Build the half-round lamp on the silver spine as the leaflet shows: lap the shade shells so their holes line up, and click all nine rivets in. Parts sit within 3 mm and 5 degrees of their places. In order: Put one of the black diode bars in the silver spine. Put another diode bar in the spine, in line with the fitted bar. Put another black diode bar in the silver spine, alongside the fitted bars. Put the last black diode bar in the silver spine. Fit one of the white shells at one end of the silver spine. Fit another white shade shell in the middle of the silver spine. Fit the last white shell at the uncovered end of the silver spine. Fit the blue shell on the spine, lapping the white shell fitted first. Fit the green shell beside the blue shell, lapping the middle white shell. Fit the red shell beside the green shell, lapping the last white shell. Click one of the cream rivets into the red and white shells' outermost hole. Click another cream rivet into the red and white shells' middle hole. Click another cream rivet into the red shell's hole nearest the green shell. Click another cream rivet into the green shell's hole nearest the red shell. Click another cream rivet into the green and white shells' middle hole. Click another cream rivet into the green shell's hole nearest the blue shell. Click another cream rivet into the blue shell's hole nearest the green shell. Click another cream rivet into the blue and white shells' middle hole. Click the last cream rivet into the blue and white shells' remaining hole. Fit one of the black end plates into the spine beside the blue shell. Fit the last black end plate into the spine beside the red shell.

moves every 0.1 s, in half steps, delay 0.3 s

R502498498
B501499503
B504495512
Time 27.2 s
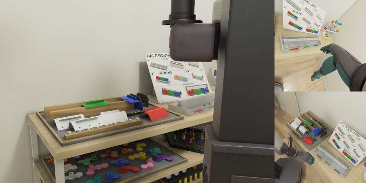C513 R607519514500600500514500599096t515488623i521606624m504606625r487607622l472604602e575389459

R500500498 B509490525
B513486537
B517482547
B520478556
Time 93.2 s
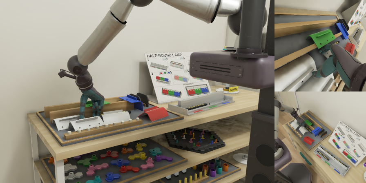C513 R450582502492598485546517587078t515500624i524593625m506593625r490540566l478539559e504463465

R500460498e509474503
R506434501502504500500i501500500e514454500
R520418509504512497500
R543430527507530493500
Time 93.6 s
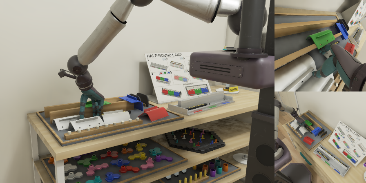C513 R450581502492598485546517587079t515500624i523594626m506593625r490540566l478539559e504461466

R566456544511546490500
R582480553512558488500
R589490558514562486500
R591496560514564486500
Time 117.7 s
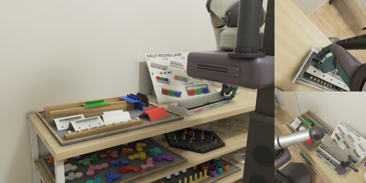C513 R625581594473592529556540428019t516529625i524564626m507562625r490543556l478542551e589463540

Rt499502500r500498507l500499503
Rl501497504
Rr500499505l501498503
Rr500500502
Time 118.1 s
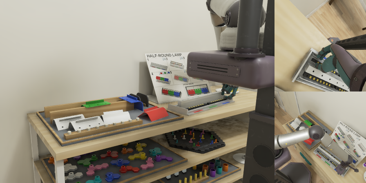C513 R626579594473592529556540428018t515530625i524564626m507562625r490541560l478540555e589462540

Rr500500502l500500502
hold
R502498500
hold
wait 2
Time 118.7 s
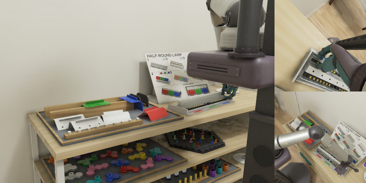C513 R626579594473592529556540428017t515531625i524563626m507563625r490540566l478538559e589462540

hold
R503476493
R502452488500498500500
R484432478497490496500
R458432466497480494500
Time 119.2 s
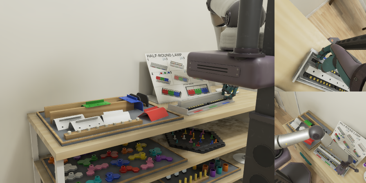C513 R626579594473592529556540428017t515531625i524563626m507563625r490540566l478538559e589462540

R423448454494464491500
R397470442494452487500
R381486432491444485500
R375494430491442483500
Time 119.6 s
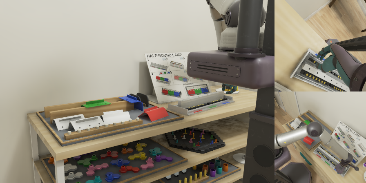C513 R623570591473592527562538431017t515531625i524563626m507563625r490540566l478538559e583451536

R372496428491440483500e387462452
R370498426491440483500e388468446
R370498426491440483500e387474440
R371498428493442483500e386480434
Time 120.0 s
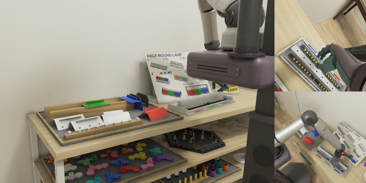C513 R607568582474595516580531448017t515531625i524563626m507563625r490540566l478538559e570445532

R370498426495442483500
R370498426499440482500
R370498426501440484500
R370500426503440483500
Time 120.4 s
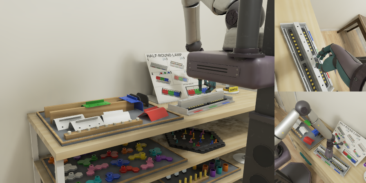C513 R583567568481598502596519481017t515531625i524563626m507563625r490540566l478538559e546439519

R372500426505440483500
R372500424505440483500
R372500424505440483500e411512369
R378500427505444483500e426516374
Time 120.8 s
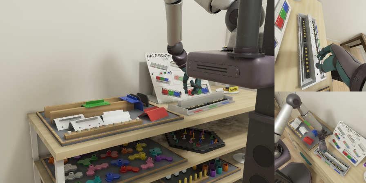C513 R562567557491600498599510514017t515531625i524563626m507563625r490540566l478538559e527439502

R412500448504460487500
R452500469503478493500
hold
hold
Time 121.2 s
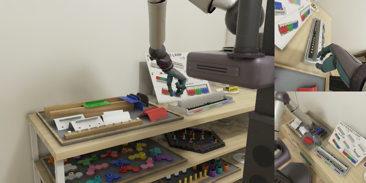C513 R542568545501600500589499545017t515531625i524563626m507563625r490540566l478538559e514441483

hold
hold
R502498500
hold
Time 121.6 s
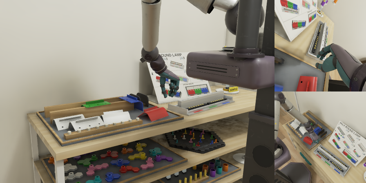C513 R538568543503600501586497550017t515531625i524563626m507563625r490540566l478538559e513441480

R504498501
hold
hold
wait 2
Re508494513
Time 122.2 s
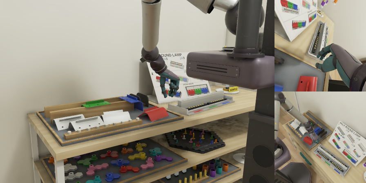C513 R538568543503600501586497550017t515531625i524563626m507563625r490540566l478538559e513441480

Re521484531
Re534476549
Re544474560
Re551474564
Re556476566
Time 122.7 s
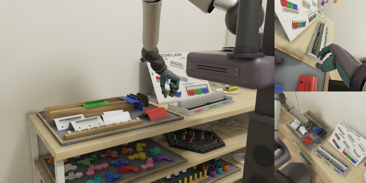C513 R539568543503600501586497550017t515531625i524563626m507563625r490540566l478538559e516439484

Re558480569
Re562484571
Re555488562
hold
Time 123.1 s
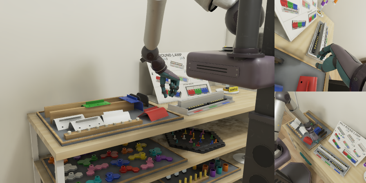C513 R539568543503600501586497550017t515531625i524563626m507563625r490540566l478538559e522436492

hold
hold
R502500500
hold
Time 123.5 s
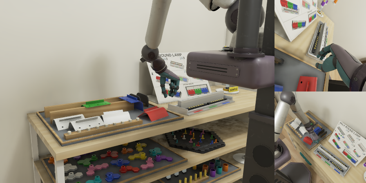C513 R539567543503600501586497550017t515531625i524563626m507563625r490540566l478538559e531434502

hold
R482498487502490500500t500501500i500498500m499499501
R457498473506478497500
R428498455509466494500m500499500
R407500442511456492500e444512428
R392500433513450492500e442514418
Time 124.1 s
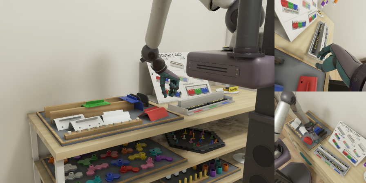C513 R537568542503600501585497552016t515531625i524562626m506562625r490540566l478538559e529434500

R385500428513446490500e443518414
R380498425515444491500e445520410
R380498425515442491500
R380500425515442491500
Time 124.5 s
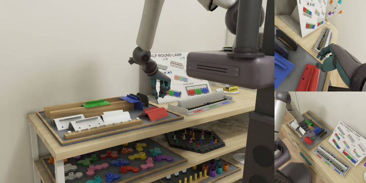C513 R522568534506599508570490571015t515532625i524561626m507562625r490540566l478538559e520436487

R382500424515442491500
R382500424515442491500
R382498424515442493500e471528422
R382498426516444497500e475528425
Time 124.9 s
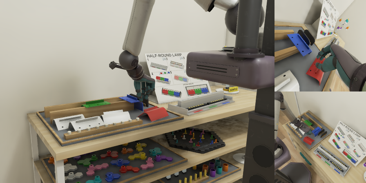C513 R502567522507598518543480588015t515532625i524561626m507562625r490540566l478538559e512439473

R382498426516444501500e479530424
R384500424517442505500e481532424
R384500424519442505500
R384498426517442505500
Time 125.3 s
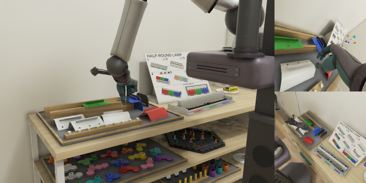C513 R485567512505596527517472595015t515532625i524561626m507562625r490540566l478538559e509442463

R384498426517442505500
R385498428517442505500
R387502428517444505500
R396510432517448505500
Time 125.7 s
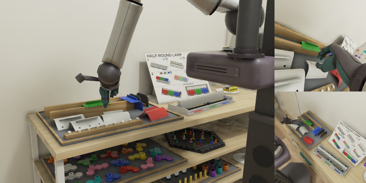C513 R463567500491593537483462591015t515532625i524561626m507562625r490540566l478538559e506449449

R409520442513454504500
R434534466509468505500
R460542492505482503500
R482536503
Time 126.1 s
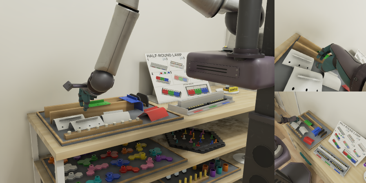C513 R444568489477589541458453578015t515532625i524561626m507562625r490540566l478538559e504456441

hold
hold
hold
hold
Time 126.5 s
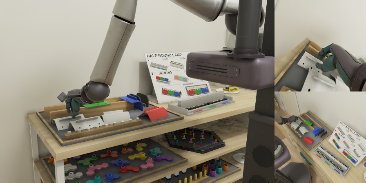C513 R437574486472587541451451572015t515532625i524561626m507562625r490540566l478538559e502462440

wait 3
R497506505
R491514510
R490520514
R492522515
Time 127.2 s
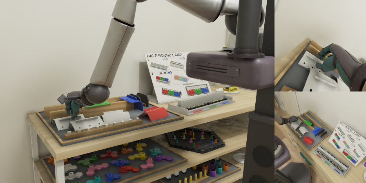C513 R437575487472587540451451572015t515532625i524561626m507562625r490540566l478538559e502463440

R496514511
hold
R500502502
hold
